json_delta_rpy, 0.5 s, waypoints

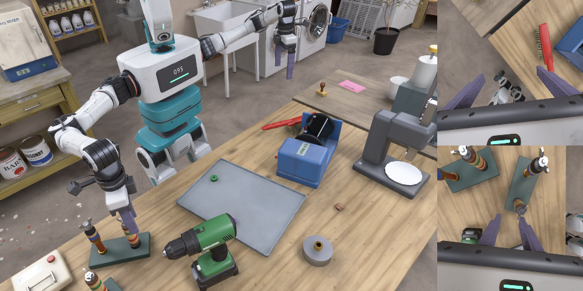R 512 -505 162, -1 1 -100, -90 44 1, 44. L 388 399 230, 0 0 -100, 83 -56 0, 128. Base. Camera 1075 -649 832, -58 51 -64, 71 70 -9

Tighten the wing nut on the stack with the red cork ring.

{"right": {"position": {"x": 11.7, "y": -28.8, "z": -0.9}, "rotation": {"roll": -0.2, "pitch": -0.5, "yaw": 21.4}}, "left": {"position": {"x": -0.4, "y": -0.2, "z": 0.3}}, "base": {"forward": -0.2, "left": 0.0, "turn_left": 0.0}}
